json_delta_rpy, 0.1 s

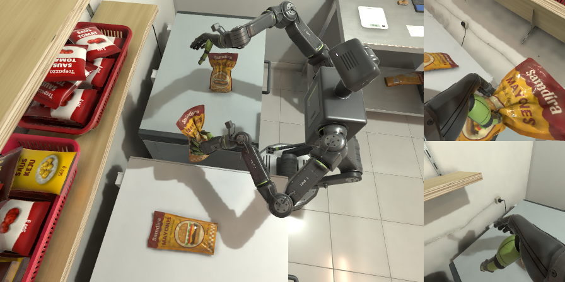R 649 -110 391, 62 33 -72, 47 -88 0, 88, tips 15 -4 124, 21 98 126, 4 99 125, -12 99 122, -28 97 106. L 614 208 210, 75 -54 -38, -57 -82 4, 30, tips 9 -14 124, 20 -55 126, 4 -63 126, -12 -87 121, -29 -106 101. Camera 456 716 1177, 7 -46 -89, -99 -14 -1

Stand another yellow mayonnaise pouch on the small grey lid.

{"left": {"position": {"x": 7.7, "y": -21.3, "z": 1.3}, "rotation": {"roll": -0.8, "pitch": -1.1, "yaw": -1.8}, "grip": 0.09, "thumb": {"thumb_x": -0.4, "thumb_y": 4.5, "thumb_z": 1.0}, "index": {"index_x": 0.0, "index_y": -2.1, "index_z": 1.0}}}
